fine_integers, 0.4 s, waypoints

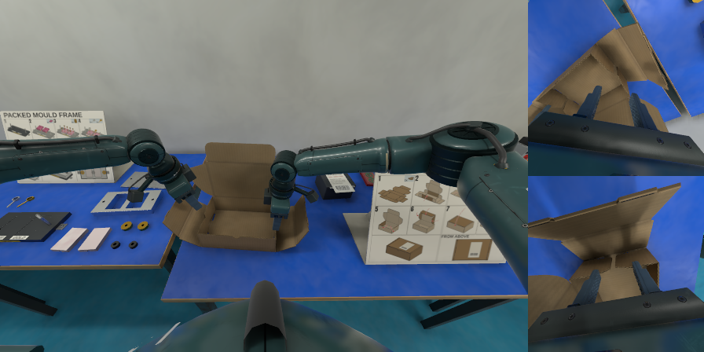R 456 -37 82, 2 6 -100, -100 6 -2, 57. L 467 212 156, 21 -15 -97, 79 60 7, 50. Base. Head 0 40. Camera 112 0 544, 77 0 -64, 0 -100 0
45645,-3687,8175,-21132,22469,495,5708,46687,21163,15606,12945,25789,-633,5006,0,0,0,46,7007

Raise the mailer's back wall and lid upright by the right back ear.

45818,-3823,7298,-21221,22561,601,5816,47760,25040,15757,8404,27755,-1604,5006,5,-3,-2,26,7008
